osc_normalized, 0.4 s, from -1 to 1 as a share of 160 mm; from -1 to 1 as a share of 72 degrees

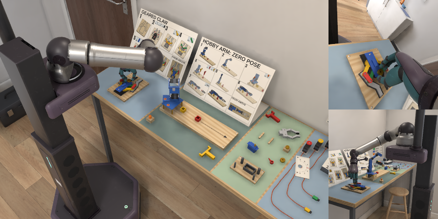R 432 74 61, 1 0 -100, -57 82 0, 24, tips 15 27 124, 23 66 126, 6 66 125, -10 41 66, -21 39 60. Base. Camera -442 -1038 1248, 50 49 -72, 68 -74 -3

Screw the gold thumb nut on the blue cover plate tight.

[-0.002, 0.003, 0.003, 0.001, 0.000, 0.691, 0.51, 0.000, 0.000, 0.000, 0.000, 0.000, 0.000, 0.000, 0.000, 0.000, 0.000, 0.000, 0.000, 0.000, 0.000, 0.000, 0.000, 0.000, 0.000]
